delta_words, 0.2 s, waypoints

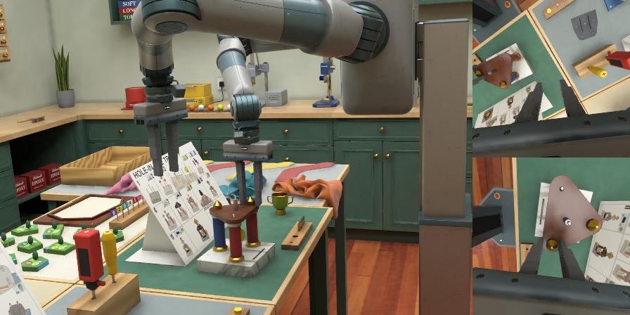R 12 476 1562, 0 100 0, -92 0 40, 34. L -191 331 1391, 0 100 0, -67 0 -74, 39. Base. Camera 642, -1 22 98, 100 6 0

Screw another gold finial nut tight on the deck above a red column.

R left 1 away 1 tipaway 0 close 34 L right 0 B500500500
